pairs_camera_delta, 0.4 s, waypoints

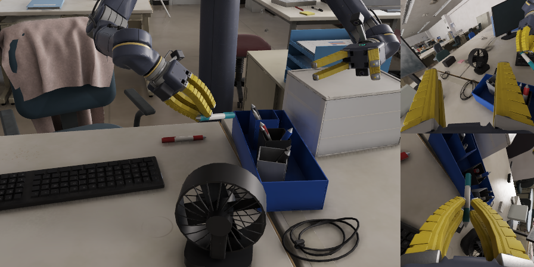R 16 -53 1005, 72 58 39, 63 -29 -72, 10. L 328 -143 931, -64 41 -65, -74 -8 67, 110. Camera 614, 2 -88 -48

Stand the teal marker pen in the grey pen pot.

R: position x=+39 y=-21 z=-33 rotation rx=-25.7 ry=-16.6 rz=-10.7 grip=-10 | L: position x=+0 y=+0 z=+0
